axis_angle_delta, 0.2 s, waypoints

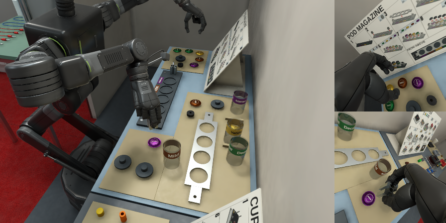R 436 -251 130, 0 0 -100, 61 -79 0, 23, tips 15 28 124, 23 66 126, 7 66 125, -10 43 56, -22 42 51. L 469 377 190, 0 0 -100, -98 -17 0, 44, tips 15 -17 124, 24 -77 126, 6 -76 125, -10 -40 66, -22 -40 59. Base. Camera 630 -805 660, -19 74 -65, 97 25 0

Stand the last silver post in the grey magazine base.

right position: -0.8 2.2 0.1; rotation: 0.01 -0.04 1.00 10.0; gripper: 0.8; thumb: 0.6 4.3 -2.1; index: -0.3 -2.4 -1.0; middle: -0.2 -2.2 -1.1; ring: 0.0 0.0 0.0; little: 0.0 0.0 0.0
left position: 0.0 0.0 0.0; gripper: 4.4; thumb: 0.0 0.0 0.0; index: -0.1 0.1 0.0; middle: 0.0 -0.1 0.0; ring: 0.0 0.0 0.0; little: 0.0 0.1 -0.1
base: 0.0 0.0 0.0
